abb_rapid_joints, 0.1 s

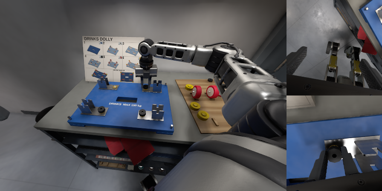R joints 88 57 -87 91 89 -91 66, 480 -314 923, 0 0 -100, -53 -85 0, 29. L joints 120 48 -89 111 118 -104 67, 359 179 1108, 0 0 -100, 0 -100 0, 110. Torso joints 377. Base. Head -34 42. Camera 110 -47 1257, 62 -42 -67, -56 -83 0
T_ROB_R: MoveAbsJ [88.2,56.6,-87.2,90.9,88.9,-91.2,66.2], vmax, fine, tool0;
T_ROB_R: g_MoveTo 28.8;
T_ROB_L: MoveAbsJ [120.4,47.6,-89.1,111.4,118.2,-103.6,67.4], vmax, fine, tool0;
T_ROB_L: g_MoveTo 110.0;
Set_torso [376.8];
Set_base [0.0,0.0,0.0];
Set_head [-34.0,41.9];

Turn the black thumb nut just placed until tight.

T_ROB_R: MoveAbsJ [87.1,56.8,-85.8,91.1,88.8,-91.9,94.7], vmax, fine, tool0;
T_ROB_R: g_MoveTo 0.0;
T_ROB_L: MoveAbsJ [120.5,47.6,-89.1,111.4,118.2,-103.7,67.4], vmax, fine, tool0;
